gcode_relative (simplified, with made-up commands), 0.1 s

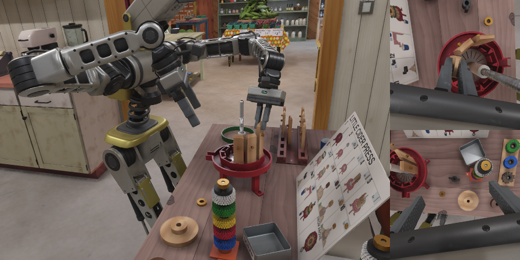R 426 -296 1126, 37 20 -91, 48 -87 0, 110. L 502 -25 991, -3 -42 -91, -100 5 0, 11. Base. Camera 802 -896 1394, -49 77 -41, 86 51 -6

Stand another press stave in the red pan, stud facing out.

T2 G91 G1 X-0.2 Y0.0 Z-2.4 A0.0 B0.0 C0.0 S8.1
